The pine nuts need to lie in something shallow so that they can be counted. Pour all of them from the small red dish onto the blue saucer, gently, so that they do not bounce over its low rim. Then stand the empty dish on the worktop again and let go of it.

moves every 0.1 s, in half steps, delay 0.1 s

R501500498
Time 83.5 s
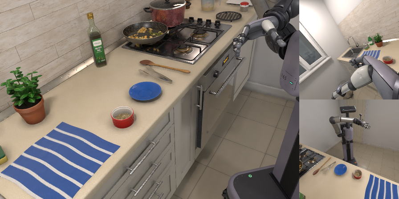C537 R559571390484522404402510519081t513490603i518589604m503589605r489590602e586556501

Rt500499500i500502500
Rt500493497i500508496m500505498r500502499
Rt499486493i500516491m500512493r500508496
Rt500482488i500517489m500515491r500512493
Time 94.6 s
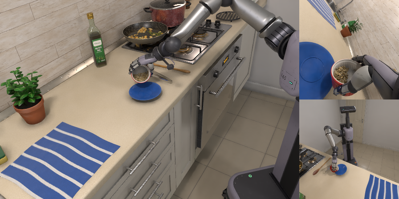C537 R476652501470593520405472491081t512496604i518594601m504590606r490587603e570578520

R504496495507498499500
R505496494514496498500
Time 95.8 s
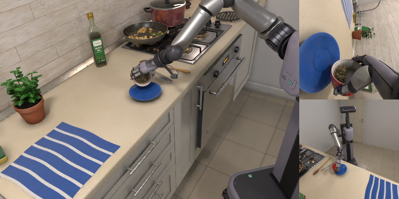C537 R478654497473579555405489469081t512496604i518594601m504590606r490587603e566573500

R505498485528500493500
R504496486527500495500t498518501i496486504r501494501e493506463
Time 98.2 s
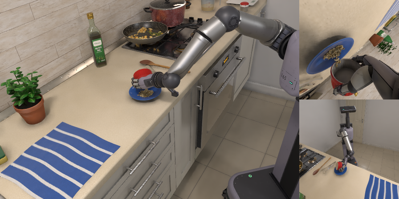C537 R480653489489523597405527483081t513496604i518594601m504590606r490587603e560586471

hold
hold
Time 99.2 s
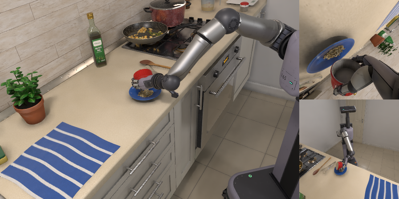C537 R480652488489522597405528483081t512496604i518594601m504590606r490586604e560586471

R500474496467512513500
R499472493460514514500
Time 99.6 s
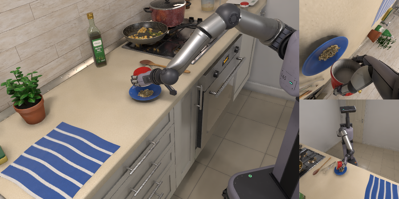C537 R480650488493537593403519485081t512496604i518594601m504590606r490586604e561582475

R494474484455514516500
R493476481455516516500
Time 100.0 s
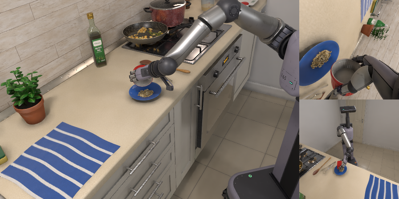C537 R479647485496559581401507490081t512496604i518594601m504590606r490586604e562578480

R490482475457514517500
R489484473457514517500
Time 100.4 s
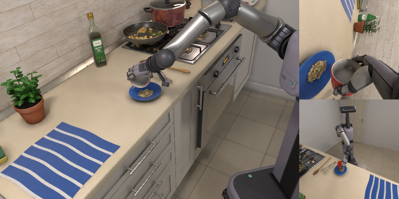C537 R477645481496576564400496498081t512496604i518594601m504590606r490586604e563577484

R488488470455514516500
R487492467457514517500
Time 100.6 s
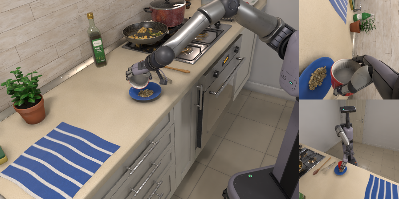C537 R476644479495584554400492503081t512496604i518594601m504590606r490586604e563577486

R488494465457514517500t497518501i498487504m501483501r501493501
R486496465457516517500e500502504
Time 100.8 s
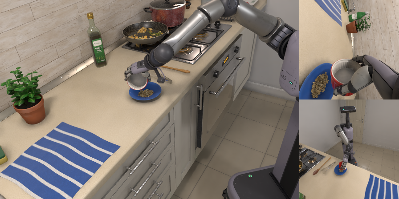C537 R474644476493590543401488508081t512496604i518594601m504590606r490586604e563576487

R486496465455516516500e500502504
R486498465455514516500
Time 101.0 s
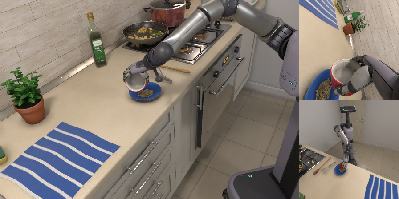C537 R473644473490594532402485514081t512496604i518594601m503590606r490586603e562577488

R486500465455514516500
R487502463455514516500
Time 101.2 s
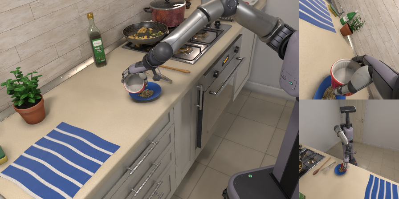C537 R471644470487597521404483521081t512496604i518594601m503590606r490586603e562577488

R487504463455514516500
R487506463457516517500
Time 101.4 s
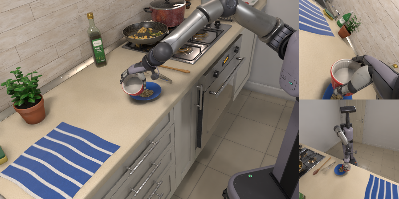C537 R470645466483598509405482527081t512496604i518594601m503590606r490587603e562577489

R487508463457516517500
R488510464457514515500
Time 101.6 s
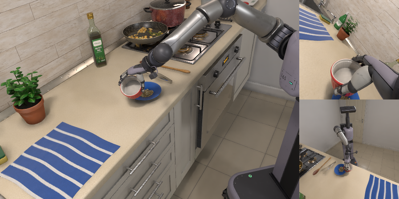C537 R468645463479598497408481533081t512496604i518594601m503590606r489587603e562578489

R488510464455514516500
R488512464455514516500
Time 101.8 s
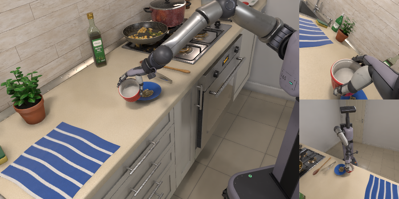C537 R466647459473595484411482541081t512496604i518594601m503590606r489587603e561579488

R487514463455516516500
R486520460455516516500
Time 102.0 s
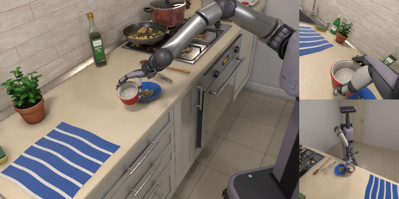C537 R465647457469592475413483545081t512496604i518594601m503590606r489587603e561579487

R483526457455514516500
R480538449457514517500t499517501
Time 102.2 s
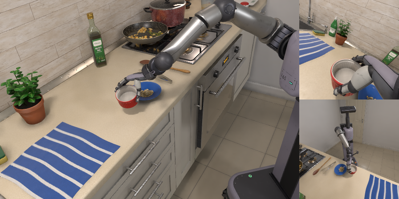C537 R463650452462585463416486553081t512496604i518594601m503590606r489587603e560582485

R478550443460514514500
R481560447471510511500
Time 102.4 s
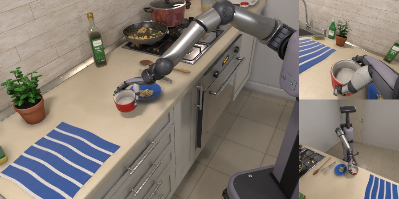C537 R462652449458580457418488556081t512496604i518594601m503590606r489587603e559584484

R486562460481506507500
R493550477
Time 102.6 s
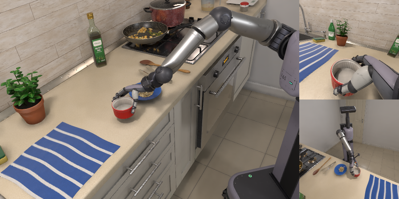C537 R459658443454573450421491560081t512496604i518594601m503590606r489587603e555592481

R499532488
R503516495
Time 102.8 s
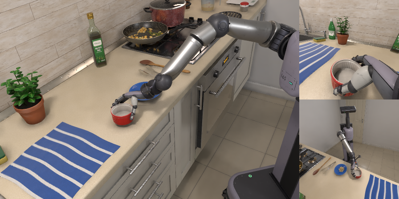C537 R458661442453572449421492561081t512496604i518594601m503590606r489587603e555595481

hold
hold
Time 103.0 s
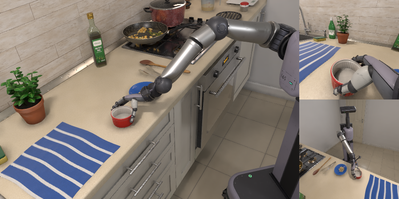C537 R458663441453571448421492561081t512496604i518594601m503590606r489587603e554596481

hold
Rt498512501i498491503m502487501r501495501
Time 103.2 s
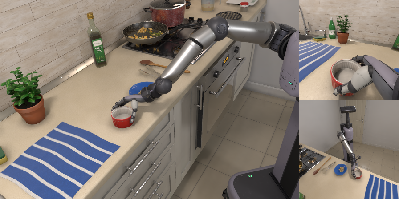C537 R458664441453571449421492561081t512496604i518594601m503590606r489587603e554597481

Rt499504501i499497501m501495501r500498500
Rt500499500i500501500m500501500r500501500
Rt500498500i500502499m500502499r500502499
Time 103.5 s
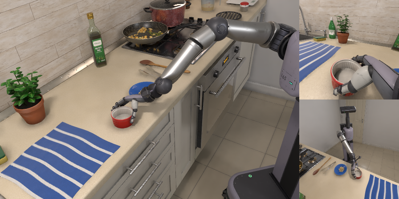C537 R458664441453571449421492561081t512495604i518595600m503591606r489587603e554597481

Rt500498500i500503498m500503498r500503498
Rt500497500i500503497m500504497r500504498
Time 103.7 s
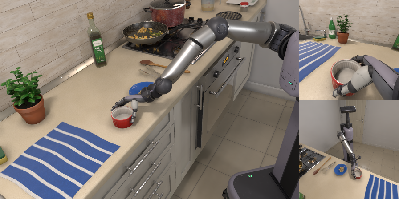C537 R459664441453571449421492561081t512492604i518597600m503593605r489589602e554597481

Rt501488495i499513490m500512491r501513492
Rt502477486m501518485r501520487
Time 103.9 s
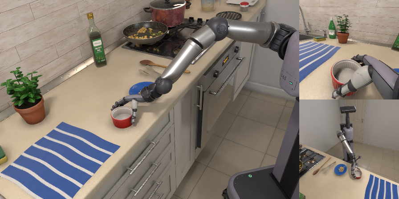C537 R459664441453571448421492561081t512490603i518599598m503595604r489591601e554597481

Rt502474477m501514488
Rt499486487
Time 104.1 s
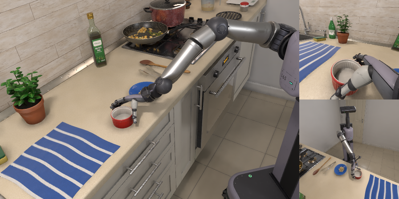C537 R459664441453571449421492561081t513476596i518608591m503606595r490604593e554597481

Rt498497495m500502498r500504497
Rt499500501
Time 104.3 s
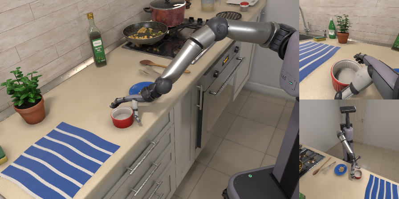C537 R458664441453571449421492561081t514468588i517610590m504610591r490610589e554597481

R503496499t500500501r500501499
R506486505
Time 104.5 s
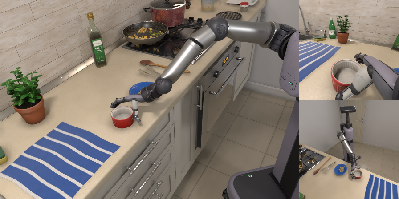C537 R459664441453571449421492561081t512468589i517610590m504610591r490611588e554597481

R514472513
R526450525
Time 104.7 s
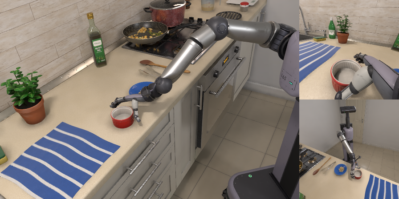C537 R459663442453571449421492561081t513469589i517610590m504610591r490611588e554596481

R535430534
R541410539
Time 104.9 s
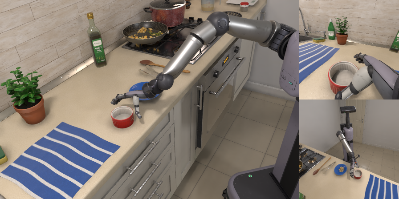C537 R461659444452571449421492561081t513469589i517610590m504610591r490611588e555593483

R544398543
R543396540
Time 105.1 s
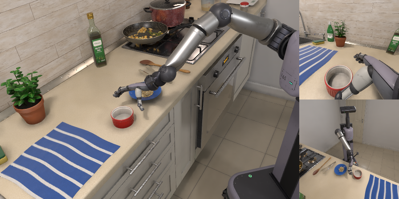C537 R464652447452571449421492561081t513469589i517610590m504610591r490611588e558586487

R538402536
R529418527
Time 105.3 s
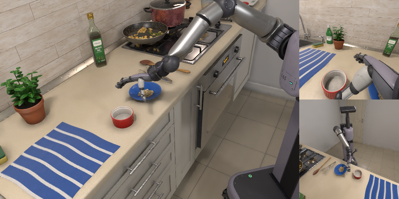C537 R468641451452571448421492561081t513469589i517610590m504610591r490611588e564575491

R522438519
R513462510
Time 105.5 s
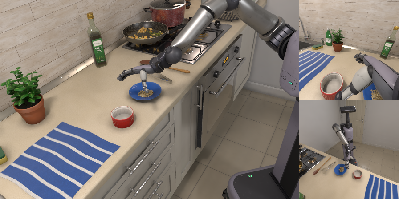C537 R469637453452571448421492561081t513469589i517610590m504610591r490611588e565573492

hold
hold
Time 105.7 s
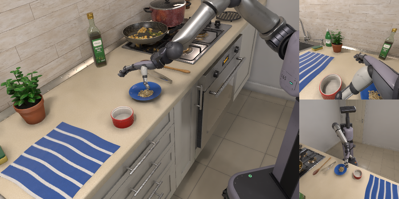C537 R470634454452571448421492561081t513469589i517610590m504610591r490611588e568570493

hold
hold
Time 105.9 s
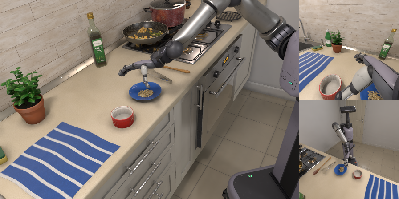C537 R470633454453571448421492561081t513469589i517610590m504610591r490611588e568569493

hold
hold
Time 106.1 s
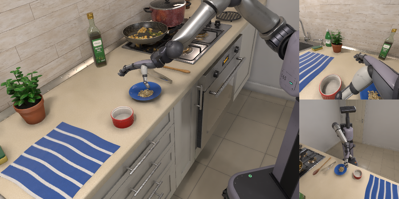C537 R470633454453571448421492561081t513469589i517610590m504610591r490611588e568569493

hold
hold
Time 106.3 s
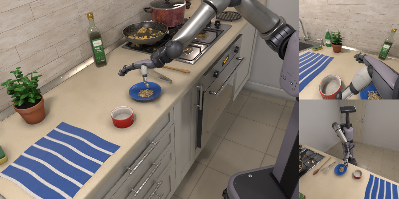C537 R470633454453571449421492561081t513469589i517610590m504610591r490611588e568569493

hold
hold
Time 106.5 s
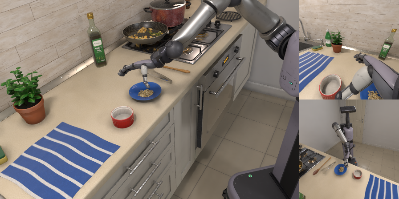C537 R470633454453571449421492561081t513469589i517610590m504610591r490611588e568569493

done
